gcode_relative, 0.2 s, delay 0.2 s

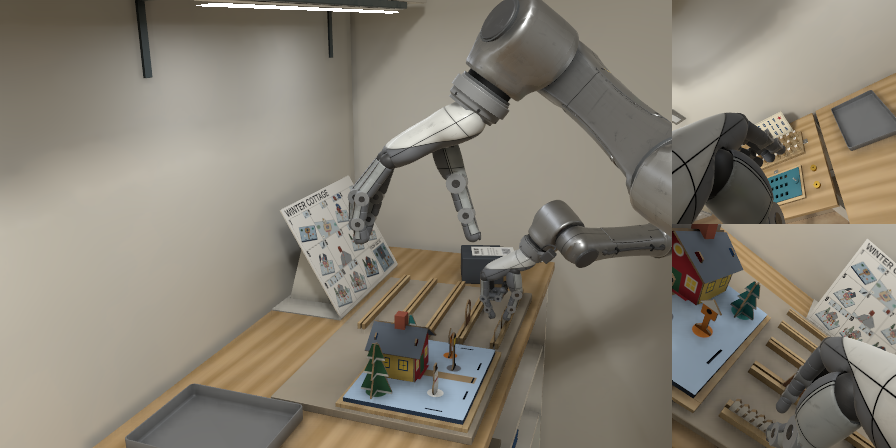R 428 -383 877, 0 0 -100, 96 -28 0, 5, tips 16 35 134, 17 66 136, 7 47 80, -10 44 71. L 589 251 1249, 0 0 -100, -100 0 0, 104, tips 9 10 133, 25 -112 135, 6 -113 135, -11 -113 131. Base. Camera 574 996 1465, 14 -95 -27, -99 -13 -3

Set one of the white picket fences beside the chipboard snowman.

T1 G91 G1 X0.0 Y0.1 Z-6.7 A0.0 B0.0 C0.0 S4.9
